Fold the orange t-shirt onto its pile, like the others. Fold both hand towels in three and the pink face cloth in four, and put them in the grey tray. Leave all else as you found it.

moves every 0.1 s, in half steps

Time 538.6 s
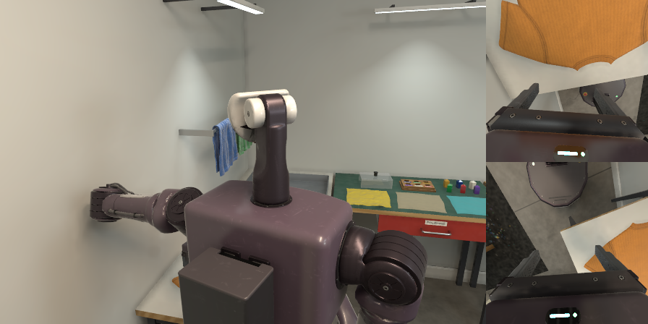C518 R545685481500600500415500553110e562663398 L456692521500600500585500447110e403598477

R501498498 L501498498
E492490
E472465
E446432
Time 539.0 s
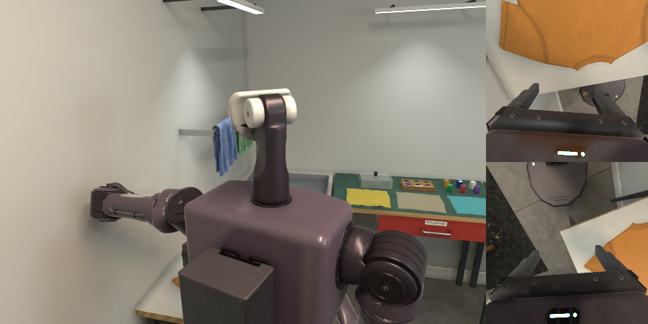C518 R545685481500600500415500553110e562663398 L456692521500600500585500447110e403598477

E425405
R501500496 E417394
E424403
L500498496 E446431
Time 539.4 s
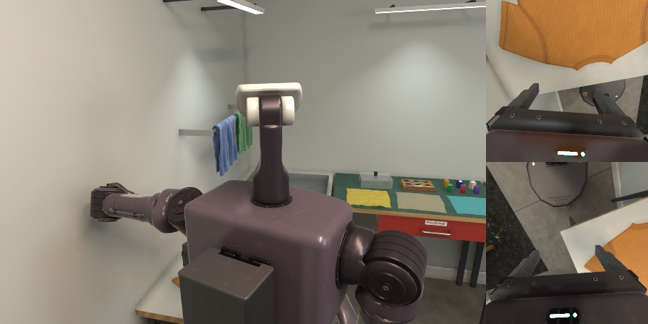C518 R545685481500600500415500553110e562663398 L456692521500600500585500447110e403598477

hold
hold
hold
hold
hold
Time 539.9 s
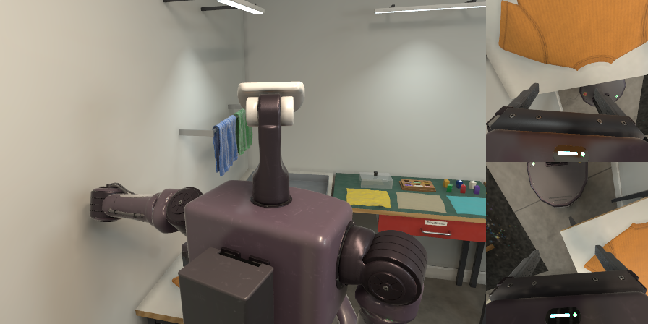C518 R545685481500600500415500553110e562663398 L456692521500600500585500447110e403598477

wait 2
E490508
E465529
E433557
E403582
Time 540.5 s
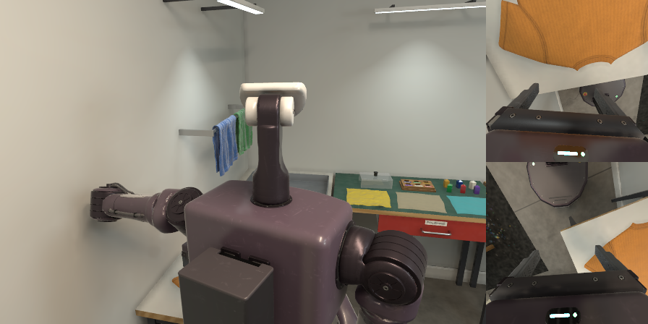C518 R545685481500600500415500553110e562663398 L456693521500600500585500447110e403598477

E387596
E389595
E408578
E441550
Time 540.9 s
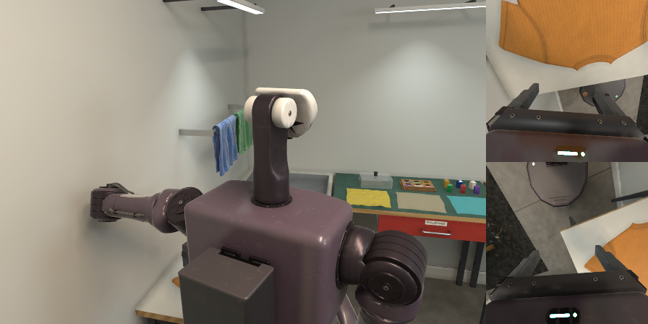C518 R545685481500600500415500553110e562663398 L456692521500600500585500447110e403598477

R500498497
hold
hold
hold
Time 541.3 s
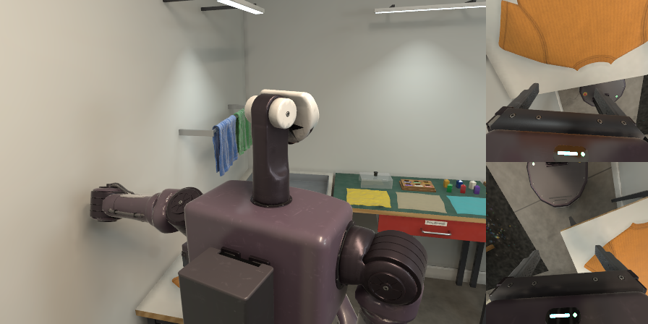C518 R545685481500600500415500553110e562663398 L456692521500600500585500447110e403598477

hold
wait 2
B501497503
B503490508
B506482514
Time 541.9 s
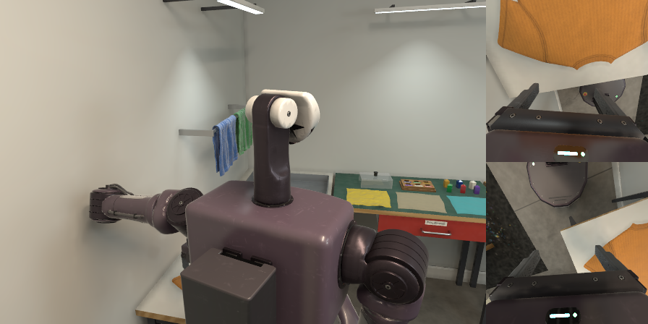C518 R546685481500600500414501551110e563663398 L456693519500600500586499449110e404598476

B508475520
B510468526
B513461531
B515455535
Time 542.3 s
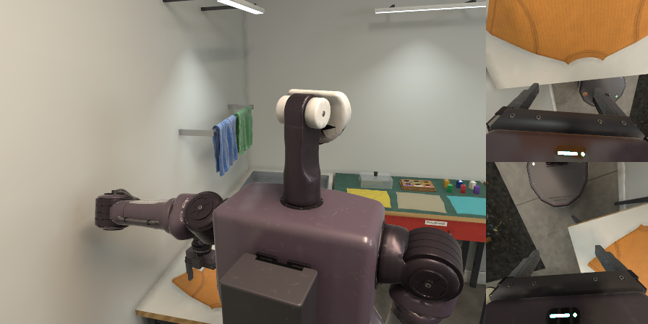C518 R555685480500600500410500544110e577663399 L462692511500600500590500456110e412597464

B517451540
B518446544
B520442547
B521439549
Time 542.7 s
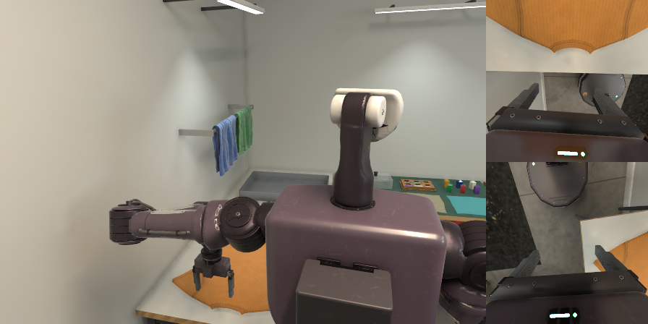C518 R568685481500600500405500531110e601663404 L472692498500600500595500469110e428597446

B523437551
B523435553
B523435553
B523436553
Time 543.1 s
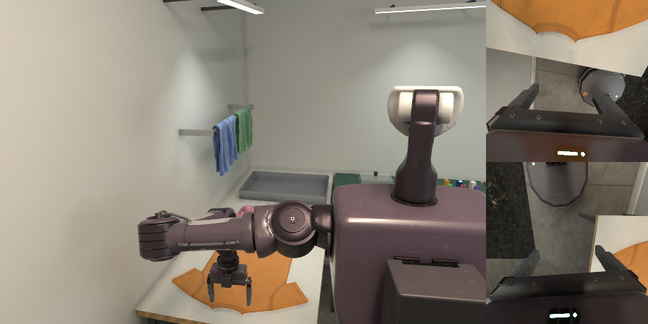C518 R584685485500600500401500515110e628663414 L486692486500600500599500485110e451597427

B523436552
B522438551
B520441548
B519444545
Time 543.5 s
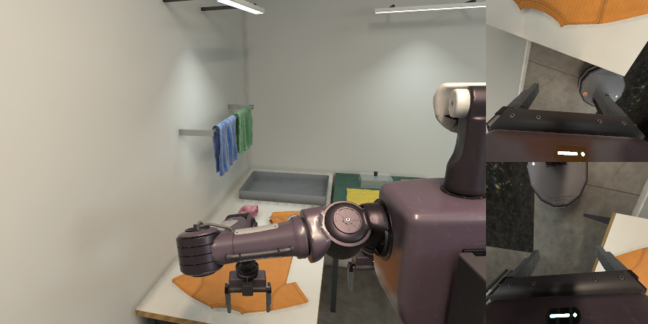C518 R598685490500600500400500500110e653663427 L501692476500600500600500500110e476598412

B518449541
B516454537
B513459533
B511465528
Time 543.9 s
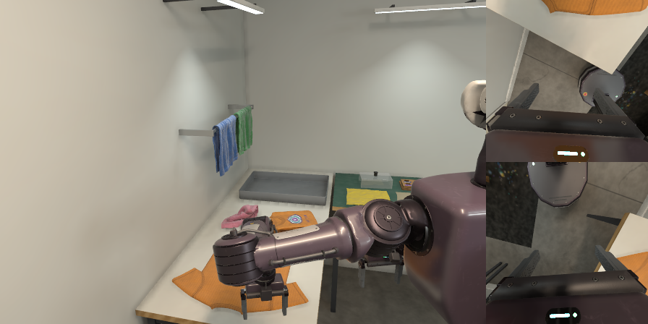C518 R607685496500600500401500489110e670663440 L512693471500600500599500512110e496598404

B509473523
B507479517
B504485511
B501493505
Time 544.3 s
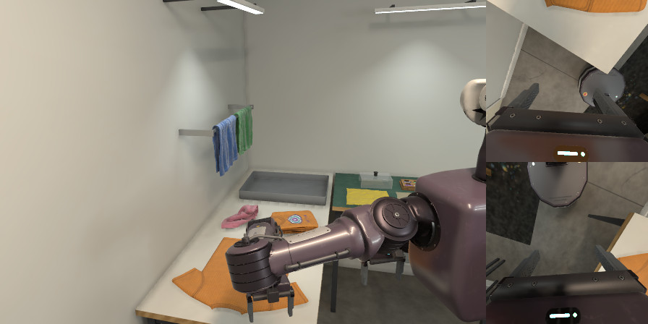C518 R610685499500600500401500484110e678663445 L516693470500600500599500516110e506599400

B501497504
B506495509
B512489518
B517484526
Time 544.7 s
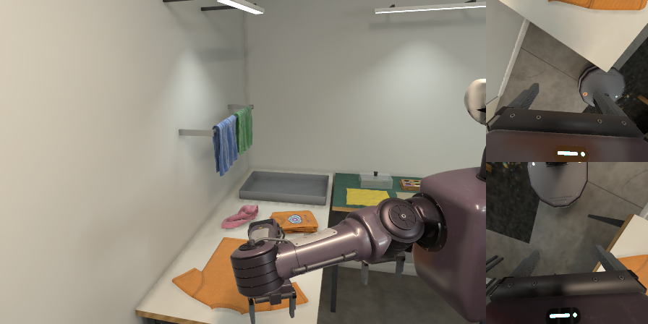C518 R609685500501600500402501480110e680663449 L517693468501600500598499520110e508599399

B522479533
B527474540
B531470547
B535467553
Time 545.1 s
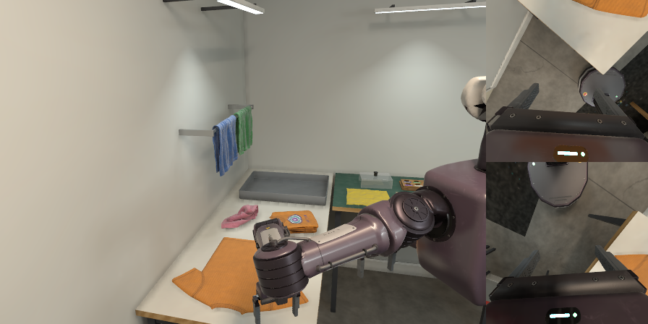C518 R608685511500600500405500467110e683663467 L520692466500600500595500533110e519599397

B539464559
B543461564
B546459568
B548457572
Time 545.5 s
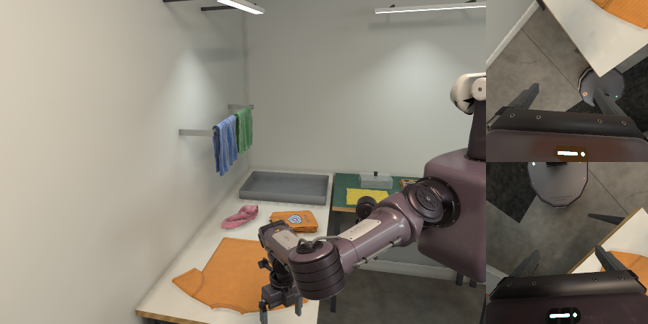C518 R601685524500600500413500451110e684663497 L523692464500600500587500549110e537599396

L505498497 B550455574
B551453576
B552453578
B552454578
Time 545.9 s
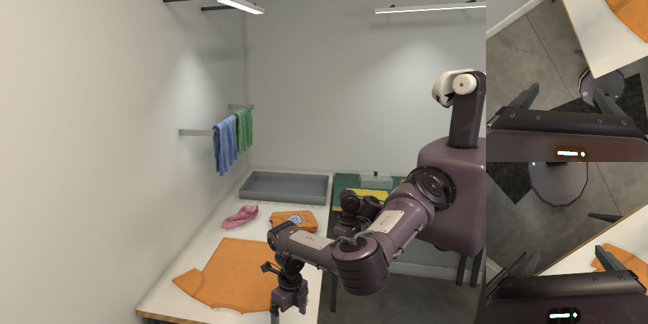C518 R589685540500600500429500430110e677663532 L530692463500600500571500570110e558599399

B552454577
B551454575
B549456574
B547458571
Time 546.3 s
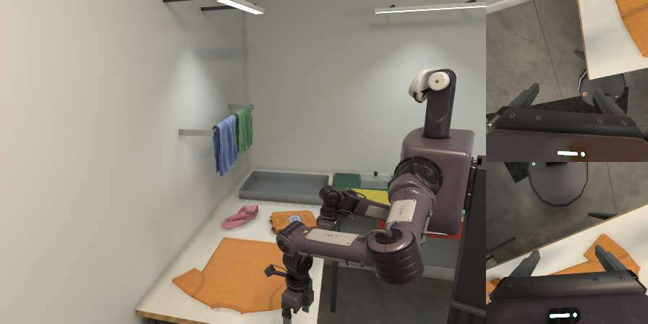C518 R575685552500600500447500415110e662663565 L535692462500600500553500585110e578599407

B544459566
B541461562
B537465557
B533469551
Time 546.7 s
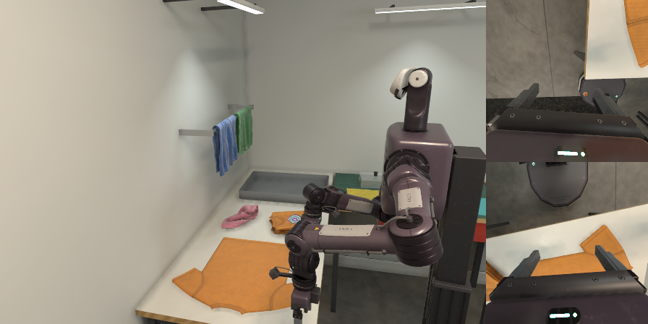C518 R563685558500600500462500408110e642663587 L539692463500600500538500592110e591598418

B529473545
B525477538
B520481530
B514485523
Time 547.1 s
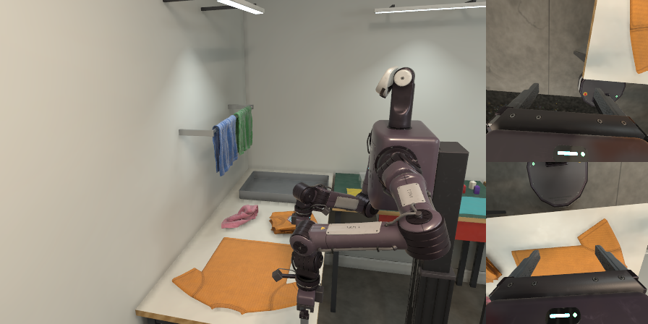C518 R554685561500600500474500403110e629663600 L542692464500600500526500597110e599598425

B509490515
B504495507
hold
hold
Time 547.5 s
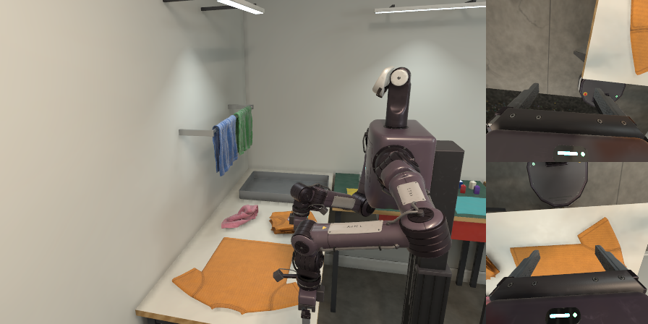C518 R552685561500600500476500403110e626663603 L542692464500600500524500597110e601598427

hold
hold
hold
hold
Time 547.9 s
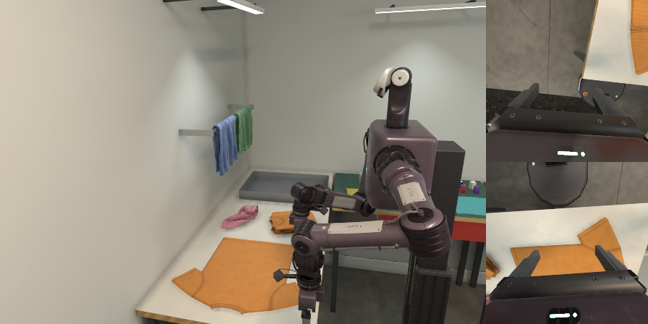C518 R552685562500600500476500403110e626663602 L542692464500600500524500597110e600598427

hold
hold
E504496
E520478
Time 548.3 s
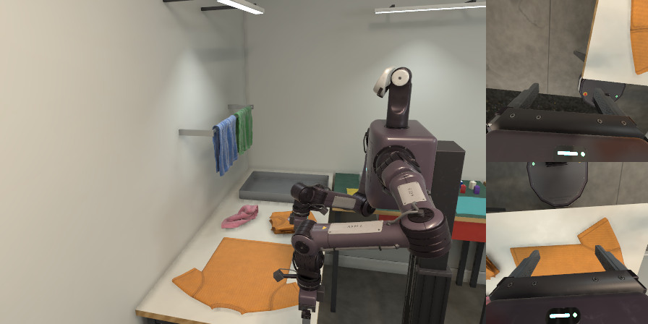C518 R552685561500600500476500403110e626663603 L542692464500600500524500597110e600598427

E542453
E557436
E554439
hold
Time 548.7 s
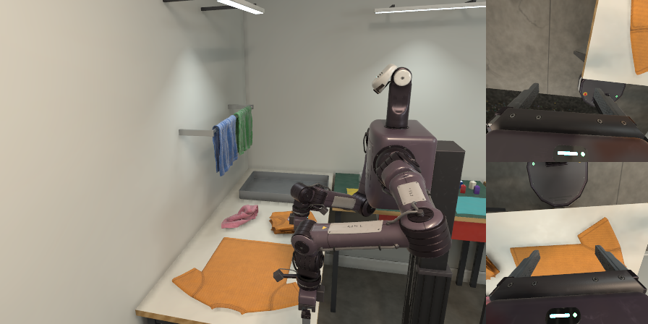C518 R552685561500600500476500403110e626663603 L542692464500600500524500597110e600598427

hold
hold
hold
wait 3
B502500500
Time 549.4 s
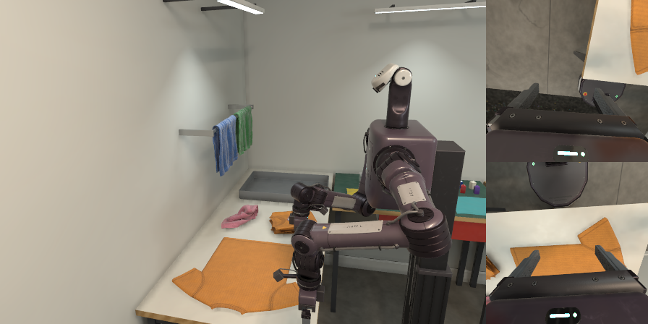C518 R552685561500600500476500403110e626663603 L542692464500600500524500597110e600598427

B509500499
B522500497
B533500496
B539499495
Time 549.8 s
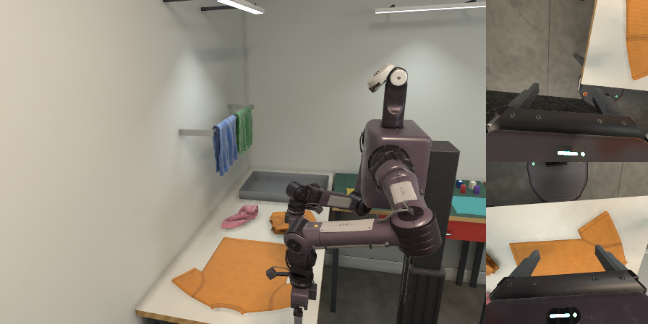C518 R545685564500600500475500403110e618663605 L535692466500600500525500597110e591597429

B539499495
B534500496
B522500497
B508500499
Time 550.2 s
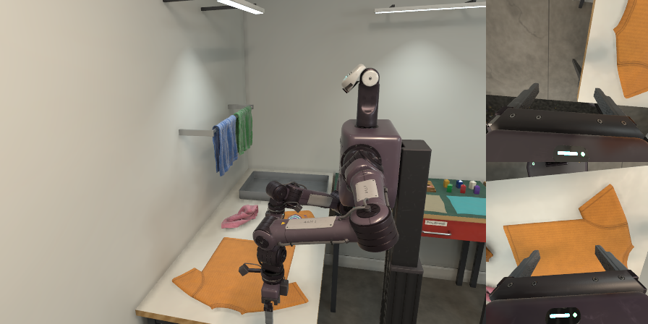C518 R529686570501600500474500403110e605663609 L517693472501600500526500597110e576598434

hold
hold
hold
hold
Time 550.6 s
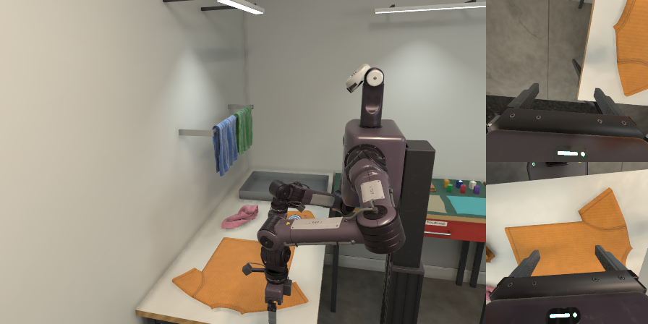C518 R532685569500600500474500403110e605663609 L520692471500600500526500597110e576598433

hold
hold
hold
hold
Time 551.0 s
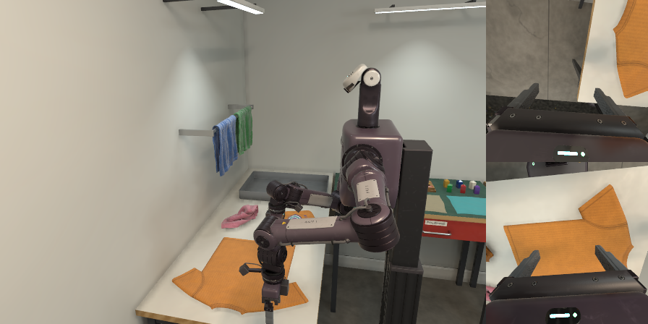C518 R530685569500600500474500403110e605663609 L518693472500600500526500597110e576598434

hold
hold
R501510502e495508497 L501508502e494506502
R501524502e495526497 L501524502e496524501
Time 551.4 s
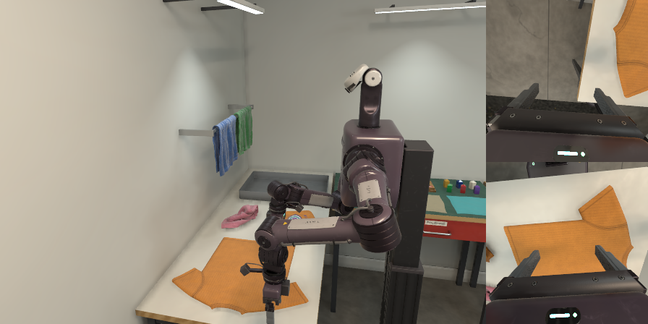C518 R530685569500600500474500403110e605663609 L518693472500600500526500597110e575598434

R502540501e498538499 L502538499e496536501
R502548501e500540500 L504548499e494536502
R502546501e500540500 L504546501e492534502
R502540501e498540499 L502540501e496536501
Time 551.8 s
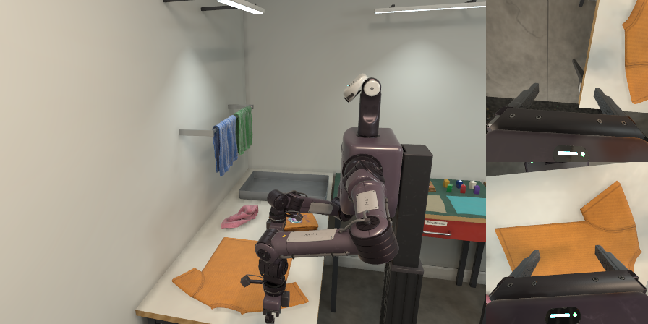C518 R530696569500600500474500403110e605672609 L518704472500600500526500597110e575607434

R502538501e498540499 L502536501e498538501
R502530501e495538497 L502528501e502542499
R502514501e493526496 L502514501e502532499
hold
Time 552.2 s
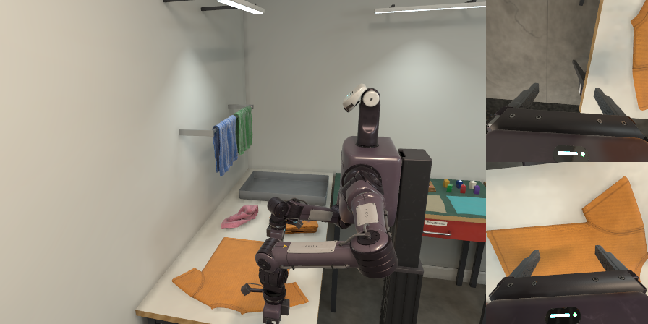C518 R530703569500600500474500403110e605680609 L518710472500600500526500597110e576616434

hold
hold
hold
R509504516501500504494
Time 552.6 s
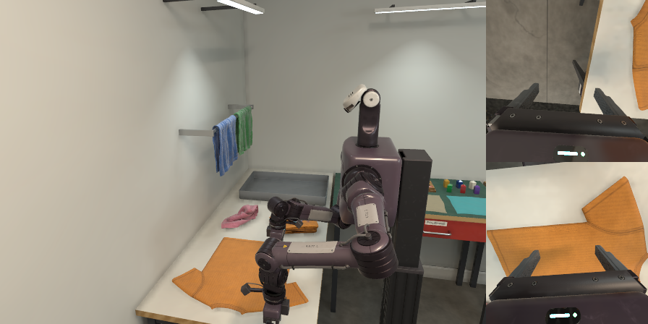C518 R530703569500600500474500403110e605680609 L518710472500600500526500597110e576615434

R518510535503500510482
R525518553504500514500
R530522566504500515470
R532524572505500517500
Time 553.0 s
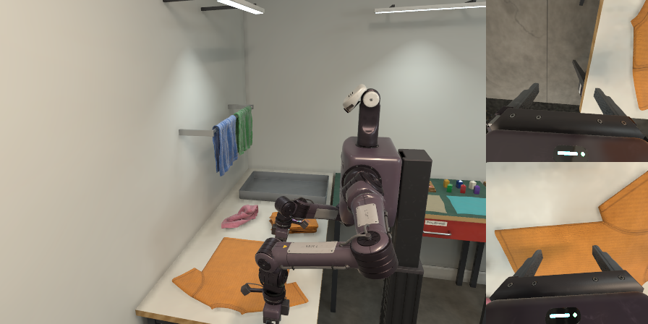C518 R535706580491600503474500403092e615682619 L518710472500600500526500597110e576615434

R532524572505500519476 L502498501
R532522572505500519500
R532522572505500517488
R532524572505500517500
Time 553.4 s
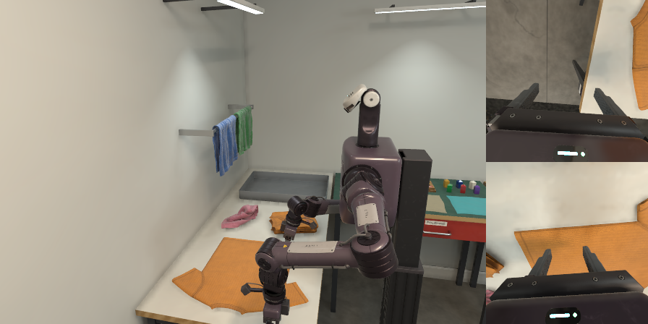C518 R542711596477597506474500403056e632679634 L518710472500600500526500597110e576615434

R532524572505500519488
R532522572505500519500
R531522568505500517495
R525518555504500514500
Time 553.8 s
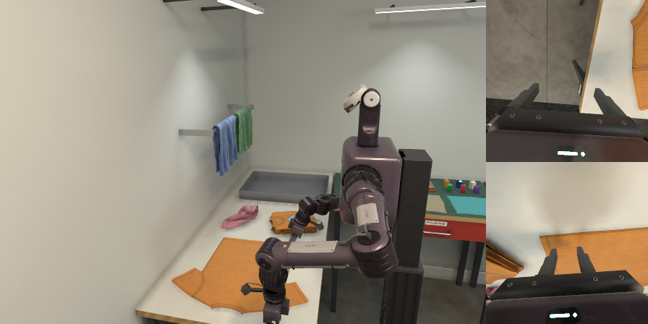C518 R548717611464593510474500403038e648669648 L518710472500600500526500597110e575615434

R517512541503500510500
R510506522502500506500
hold
hold
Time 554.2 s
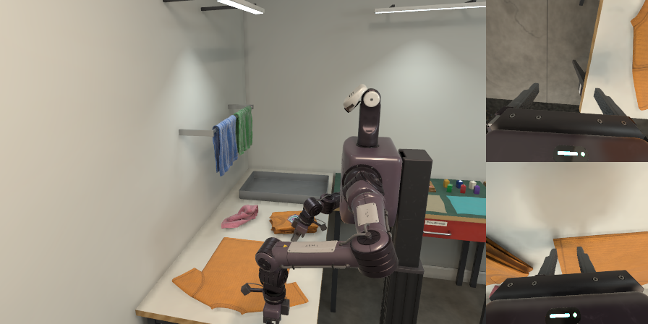C518 R550718617459591511474500403038e653664652 L518710472500600500526500597110e575615434

hold
hold
hold
R503500503
R505500503
